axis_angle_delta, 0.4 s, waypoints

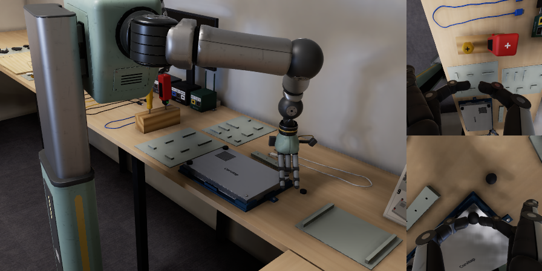R 537 -215 833, 0 -1 -100, -47 -88 1, 16, tips 0 -19 129, 23 94 136, 0 14 130, -23 95 136. L 358 377 1036, 0 0 -100, 100 0 0, 12, tips 0 16 129, 23 -103 129, 0 -14 130, -23 -103 129. Base. Camera -326 -1130 1532, 47 78 -42, 86 -50 2

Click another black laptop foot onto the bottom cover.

right position: 0.0 0.0 -0.7; rotation: -0.18 -0.93 -0.33 0.1; gripper: 1.3; thumb: 0.0 0.1 -0.1; index: 0.0 0.5 -0.5; middle: 0.0 -0.1 0.0; ring: 0.0 0.5 -0.3
left position: 0.0 0.0 0.0; gripper: 1.3; thumb: 0.0 0.0 0.0; index: 0.0 0.0 0.0; middle: 0.0 0.0 0.0; ring: 0.0 0.0 0.0
base: 0.0 0.0 0.0
